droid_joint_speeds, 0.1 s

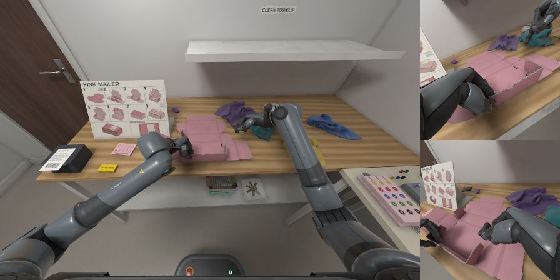R joints 25 27 -6 104 64 -83 35, 591 -123 129, -29 66 -70, 96 23 -18, 0, tips 40 61 103, 25 44 65, 6 40 65, -18 106 121. L joints 16 44 -36 129 26 -70 62, 515 87 71, -1 -34 -94, -100 5 -1, 0, tips 17 -38 123, 24 -52 124, 6 -52 122, -13 -51 121. Torso joints 608. Base. Head 0 46. Camera 131 0 564, 70 0 -72, 0 -100 0

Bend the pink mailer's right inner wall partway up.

[-0.34, 0.22, 0.42, 0.09, 0.32, -0.17, -0.34, 1.00, 0.000, 0.000, 0.000, 0.000, 0.000, 0.000, 0.000, 0.000, 0.000, 0.000, 0.000, 0.000, 0.04, 0.00, 0.03, 0.04, 0.04, -0.06, 0.01, 1.00, 0.000, 0.000, 0.000, 0.000, 0.000, 0.000, 0.000, 0.000, 0.000, 0.000, 0.000, 0.000, 0.004, 0.000, 0.000, 0.00, 0.00, 0.00]
